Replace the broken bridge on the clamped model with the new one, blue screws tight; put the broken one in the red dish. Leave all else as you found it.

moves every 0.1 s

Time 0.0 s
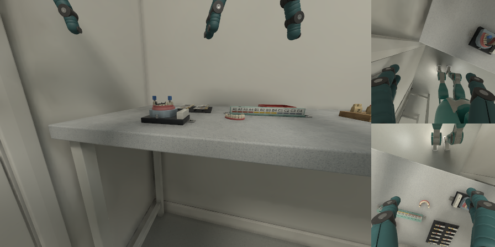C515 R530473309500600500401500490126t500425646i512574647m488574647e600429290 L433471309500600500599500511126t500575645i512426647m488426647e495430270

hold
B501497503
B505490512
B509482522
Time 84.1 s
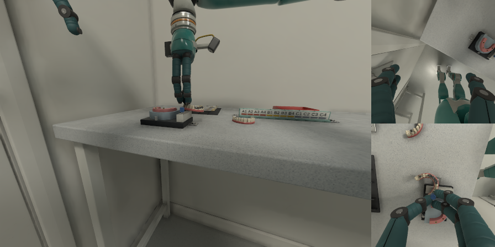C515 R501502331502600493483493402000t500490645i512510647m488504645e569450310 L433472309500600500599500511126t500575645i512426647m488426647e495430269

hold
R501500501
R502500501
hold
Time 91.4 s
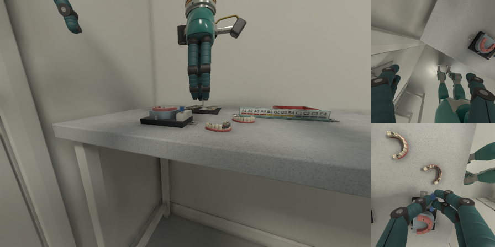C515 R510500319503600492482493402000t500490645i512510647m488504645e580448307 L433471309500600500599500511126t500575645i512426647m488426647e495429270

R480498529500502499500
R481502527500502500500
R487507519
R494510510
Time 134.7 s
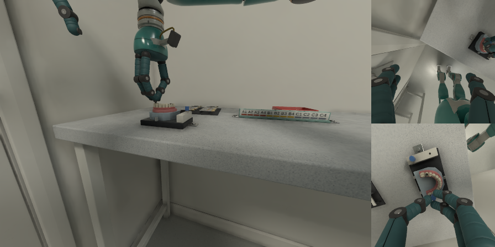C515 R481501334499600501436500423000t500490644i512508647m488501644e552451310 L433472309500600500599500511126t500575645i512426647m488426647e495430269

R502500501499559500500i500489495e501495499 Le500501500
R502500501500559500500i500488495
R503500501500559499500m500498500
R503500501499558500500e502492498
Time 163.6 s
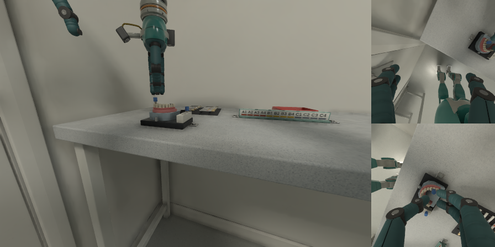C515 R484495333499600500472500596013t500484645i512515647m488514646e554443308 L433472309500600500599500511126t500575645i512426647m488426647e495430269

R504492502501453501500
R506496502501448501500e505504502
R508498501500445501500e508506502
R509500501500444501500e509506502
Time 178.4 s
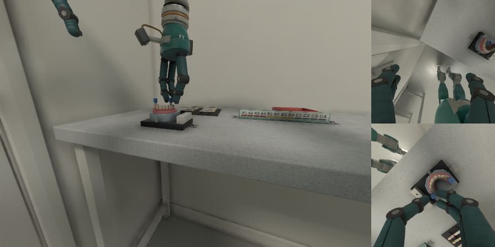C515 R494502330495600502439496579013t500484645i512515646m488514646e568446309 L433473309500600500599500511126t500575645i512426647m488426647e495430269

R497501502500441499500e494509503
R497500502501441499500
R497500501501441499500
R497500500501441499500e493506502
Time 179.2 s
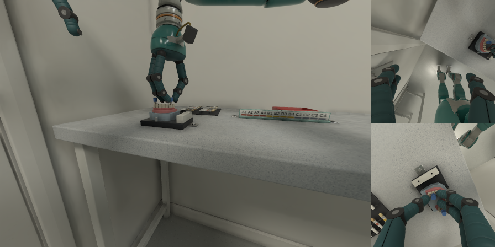C515 R492501330499600498435498424013t500484645i512515646m488515647e563452311 L433472309500600500599500511126t500575645i512426647m488426647e495430269

R498500497502441500500
R499500497501441500500e500502500
R500500497501441500500
R501500498502441501500
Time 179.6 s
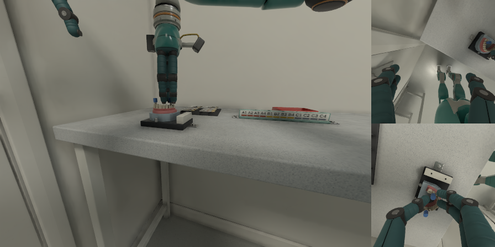C515 R491502329500600500519500402013t500484645i512515646m488515647e562454311 L433473309500600500599500511126t500575645i512426647m488426647e495430269

R501501498501441501500
R502499498501441500500e504503500
R502500498501444500500t500504500i500497500m500495500
R501499499500463500500i500496500
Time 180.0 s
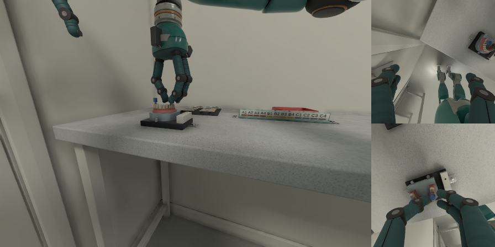C515 R492502328500600501587501451012t500485645i512514646m488514647e564456311 L433473309500600500599500511126t500575645i512426647m488426647e495430269

R501500500500484500500t500505500i500496500m500495500
Rt500499500i500496500m500494500
Rt500499500i500496500m500494500
Ri500496501m500495500
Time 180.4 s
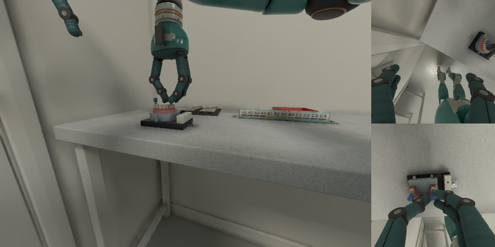C515 R492502328500600501593501464005t500486646i512510646m488507647e564457311 L433473309500600500599500511126t500575645i512426647m488426647e495430269

Ri500495500
R499500500500504500500t500501500i500497500
R499500500500525500500t500505498i500497498m500497498
R498500501499547500500t500509497i500495497m500494497e499493499
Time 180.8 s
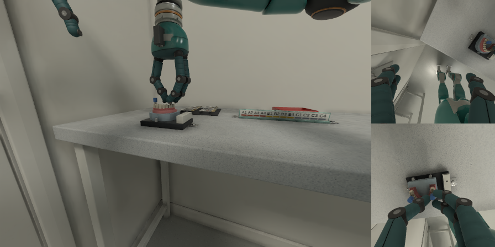C515 R492502328500600501586501449002t500487646i512508647m488504647e563457311 L433473309500600500599500511126t500575645i512426647m488426647e495430269

R498500502499556500500t500510496i500494497m500494497
R498500502500558500500i500493497m500495498
R499500502500559500500t500509496i500491496m500496498
R500500502499560500500t500509496e500494499
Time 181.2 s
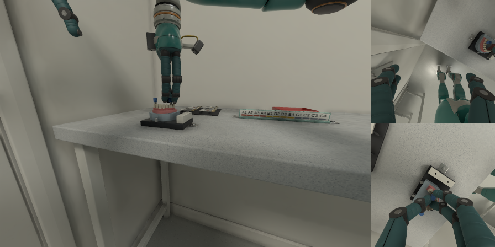C515 R491502329500600501518501402000t500489645i512508647m488499644e563455311 L433473309500600500599500511126t500575645i512426647m488426647e495430269

R500500502499559500500t500510496i500490496m500496499
R500500502499559500500m500496499
R501500502500559500500e500494499
R501500502500559500500
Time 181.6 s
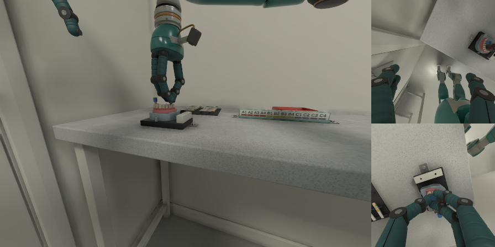C515 R492502330500600500443500418000t500490645i512508647m488498644e563452311 L433472309500600500599500511126t500575645i512426647m488426647e495430269

R502500502500560500500e502492499
R502500501499559500500i500489495m500496498
R502500501500559500500
R502500501500559500500e503493498
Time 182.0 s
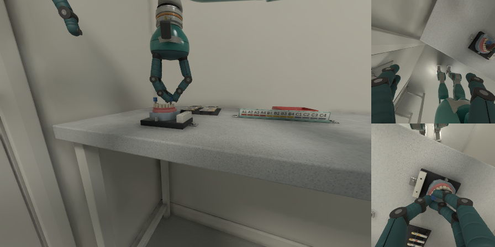C515 R493501330500600500400500504000t500490645i512508647m488498644e564449310 L433472309500600500599500511126t500575645i512426647m488426647e495430269

R503500500500559500500
R502500500500560500500e504491497
R502500500499560500500
R502500499500559500500e502490497
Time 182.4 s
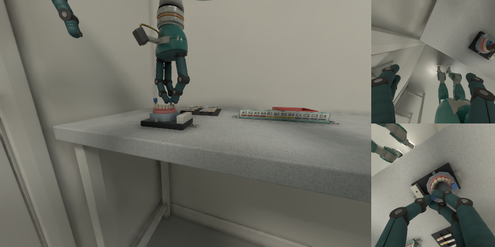C515 R493502329500600500440500580000t500489645i512508647m488498644e564446309 L433473309500600500599500511126t500575645i512426647m488426647e495430269

R502500499500559500500
R502500498500560500500
R501500498499560500500e501491497
R501500498499559500500
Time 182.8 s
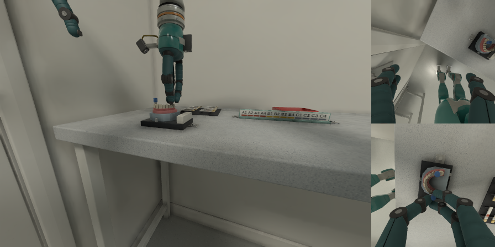C515 R494502329500600500524500597000t500489645i512508647m488498644e565442308 L433473309500600500599500511126t500575645i512426647m488426647e495430269

R500500498500559500500
R500500498500560500500e498488496
R499500498499560500500
R499500498499556500500t500508497i500491497m500497499
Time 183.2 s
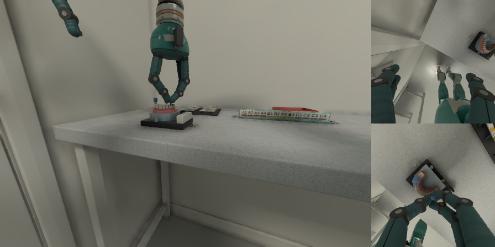C515 R493502328499600501591500542000t500489645i512508647m488498644e564438307 L433473309500600500599500511126t500575645i512426647m488426647e495430269

R500500499500537500500t500503499i500497499m500499500
R500500499500516500500t500499500i500501500m500501500
R500500499500505500500t500498500i500502500m500502500
Rt500497500i500503500m500504500
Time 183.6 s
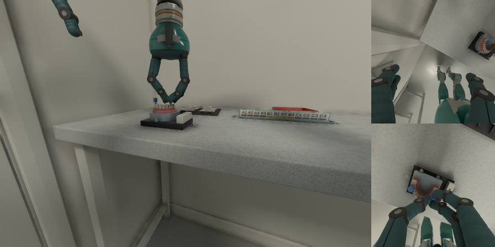C515 R493502328499600501600501509000t500488646i512509647m488498645e563437306 L433473309500600500599500511126t500575645i512426647m488426647e495430269

Rt500496500i500504500m500505500
Rt500495499i500505499m500513501
Rt500498500m500512502
R501500500500493500500t500501500m500510502
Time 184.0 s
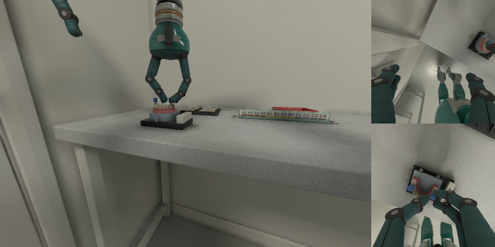C515 R493502328499600501600500508011t500483645i512514646m488509645e563437306 L433473309500600500599500511126t500575645i512426647m488426647e495430269

R502500501500471500500t500501500i500501500e502503501
R502500501500451500500t500501500m500503500
R502500501500443499500m500502500
R502501502501441499500e502509503
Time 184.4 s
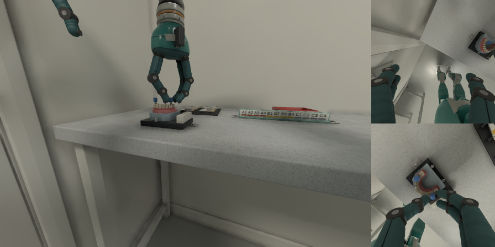C515 R493501328500600500576500564013t500484645i512515646m488514646e564440307 L433472309500600500599500511126t500575645i512426647m488426647e495430269

R501500502501441500500
R501500502500442500500
R501500503500441500500e500509503
R500500503500441500500
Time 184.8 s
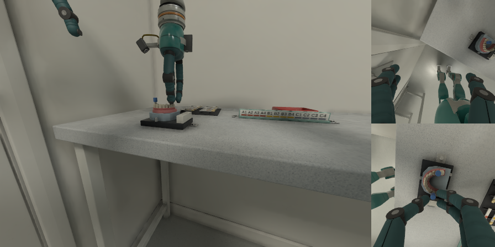C515 R494502329500600500498500600013t500484645i512515646m488514646e565444308 L433472309500600500599500511126t500575645i512426647m488426647e495430269

R499500502501441500500
R498501501501441500500e499507502
R498500502501441500500
R498500502500441500500
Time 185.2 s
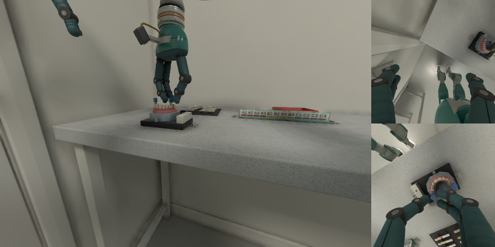C515 R493502330499600501429499570013t500484645i512515646m488514646e565447309 L433473309500600500599500511126t500575645i512426647m488426647e495430269

R498500501500441499500e496507502
R498500500501441499500
R497500500501441500500e498504501
R498500499500442500500
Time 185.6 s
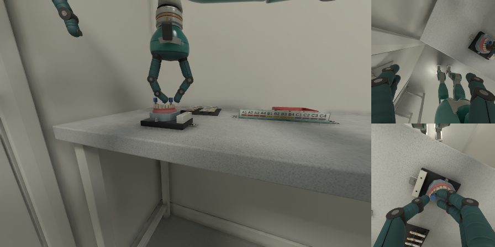C515 R492502330500600501402500478013t500484645i512515646m488514646e563450310 L433473309500600500599500511126t500575645i512426647m488426647e495430269

R498500499500442500500
R498500499501441500500e499505501
R499500498501441500500
R499499497501441500500
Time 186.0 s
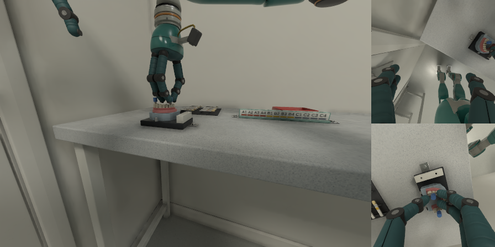C515 R492501330500600501455500411013t500484645i512515646m488514646e563452311 L433472309500600500599500511126t500575645i512426647m488426647e495430269

R499500497500442500500e499505501
R500501498500442500500
R501500498501441500500e502502500
R501500498501441500500
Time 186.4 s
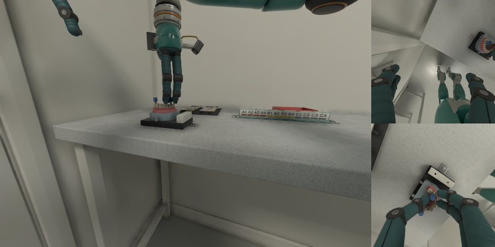C515 R492502328500600500540500409013t500484645i512515646m488514646e563455311 L433473309500600500599500511126t500575645i512426647m488426647e495430269

R501499498501442500500
R502502498500448500500t500504500i500496500m500496500
R501500500500468500500
R501500500500487500500t500505500i500496500m500496500
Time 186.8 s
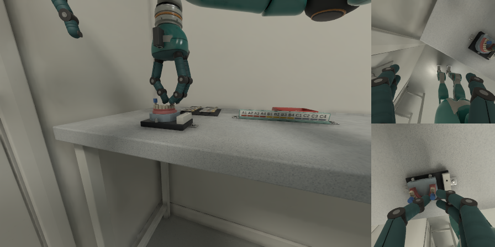C515 R492502328500600500590500457008t500487645i512513646m488512646e563457311 L433473309500600500599500511126t500575645i512426647m488426647e495430269

Rt500499500i500496500m500495500
R500500500500499500500t500499500i500496500
Ri500496500m500495500
R500500500t500501500i500501500m500498500
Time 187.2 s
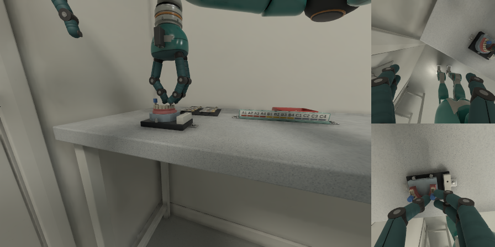C515 R492502328500600500592500460005t500486646i512509647m488508646e563457311 L433473309500600500599500511126t500575645i512426647m488426647e495430269

R500500500500508500500t500505498i500498499m500498499
R499500501500530500500t500506497i500497498m500498498e501494499
R498500501500549500500t500506498i500496499
R499499502499557500500m500498499
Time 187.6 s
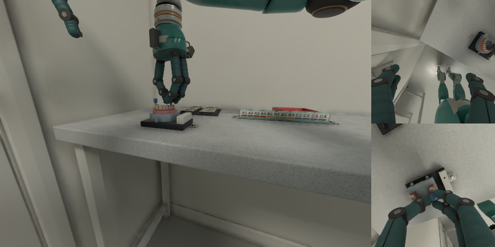C515 R492502328500600501569501427001t500488645i512509646m488505645e563456311 L433473309500600500599500511126t500575645i512426647m488426647e495430269

R499500502499559500500t500506498i500495498e500494499
R500500502499559500500t500507497i500494497m500498499
R500500502499559500500t500508497i500493497m500497499
R500500502499559500500t500509496i500492497m500497499
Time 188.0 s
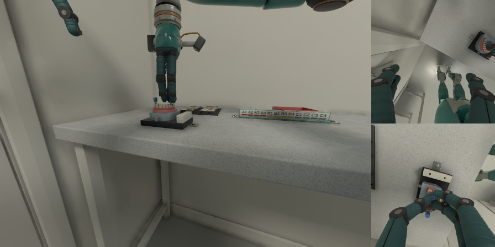C515 R491502329499600500487500401000t500489645i512509646m488503644e563454311 L433472309500600500599500511126t500575645i512426647m488426647e495430269

R501500502500558500500t500509496i500491497m500497499e499492499
R501500502500559500500t500509496i500491496
R502499501499559500500i500490496m500498499
R502500501499559500500m500498499e501494499
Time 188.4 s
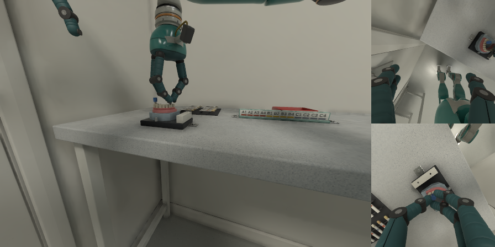C515 R492502330500600500415500447000t500490644i512509646m488501644e563451311 L433472309500600500599500511126t500575645i512426647m488426647e495430269

R502500501500559500500
R502499500500559500500
R502500500499559500500e502493499
R502500500499558500500
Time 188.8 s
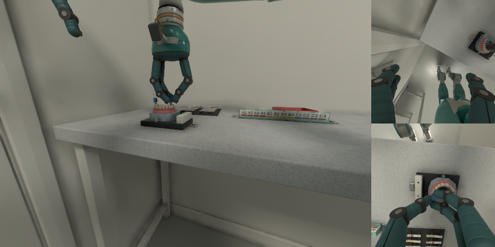C515 R493502330500600500405500532000t500490644i512509646m488501643e564449310 L433473309500600500599500511126t500575645i512426647m488426647e495430269

R502500500500558500500e503491497
R502500499500559500500
R502499499500559500500
R501500499500559500500e501490497
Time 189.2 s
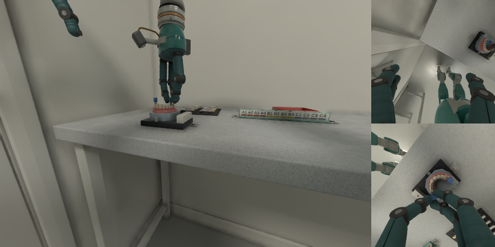C515 R494502329500600500455499589000t500490645i512509646m488501643e565446309 L433473309500600500599500511126t500575645i512426647m488426647e495430269

R501500498499559500500
R500500498499559500500
R500500499500559500500e500491497
R500500498500558500500
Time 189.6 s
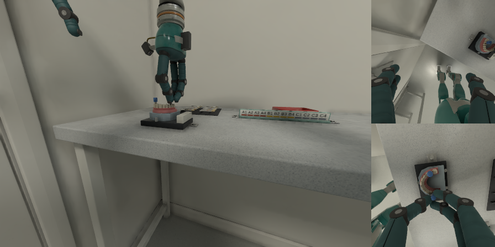C515 R493502328500600501550500586000t500490645i512509646m488501643e565441308 L433472309500600500599500511126t500575645i512426647m488426647e495430269

R499500499499558500500e497488496
R499500499499559500500
R499500499500553500500t500506498i500493498m500499500
R500500499500532500500t500501500i500498500m500499500
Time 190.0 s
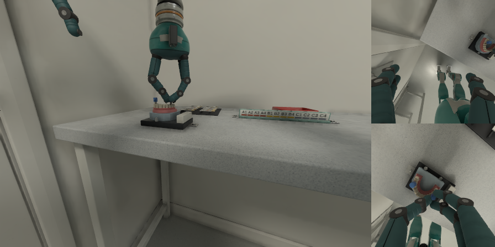C515 R493502328499600501598500520000t500490645i512509646m488500643e564437306 L433472309500600500599500511126t500575645i512426647m488426647e495430269

R501500499499513500500t500499500i500501500m500501500
Rt500498500i500503500m500503500
Rt500497499i500504499m500505500
R500500500
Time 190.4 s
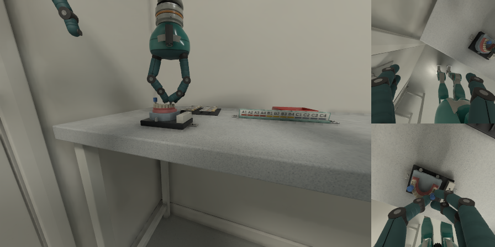C515 R493502328499600500600501508003t500487645i512511647m488503643e563437306 L433472309500600500599500511126t500575645i512426647m488426647e495430269

Rt500498499i500503500
R500500500501493500500t500499500m500505501
R501500500501471500500m500507502
R502500501500451500500t500500501i500501500m500507502e502505502
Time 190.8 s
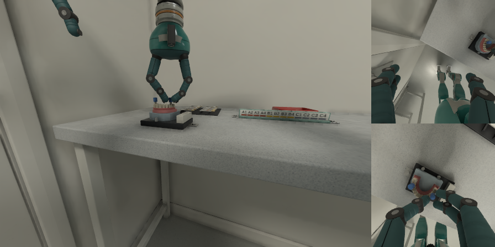C515 R493501328499600501596500527008t500485645i512514646m488508644e564438307 L433472309500600500599500511126t500575645i512426647m488426647e495430269

R502501502500443499500t500500501m500506502
R501500502501442500500i500501500
R501500502500441500500m500503501
R502500503500441500500e502510503
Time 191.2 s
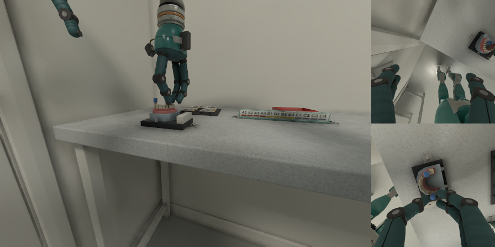C515 R494502329500600500541500591012t500485646i512514646m488513646e565442308 L433473309500600500599500511126t500575645i512426647m488426647e495430269

R501500502501441500500
R500500502501442500500t500499500
R499500502500442500500e499507502
R498500503500441500500
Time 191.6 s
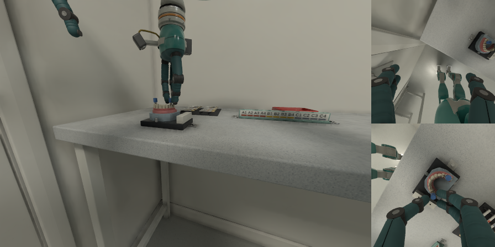C515 R494502329499600500456500590013t500484646i512514646m488514646e565446309 L433473309500600500599500511126t500575645i512426647m488426647e495430269

R498500502501441500500
R498501501501441500500e498507502
R498500501501441500500
R498500500501441500500
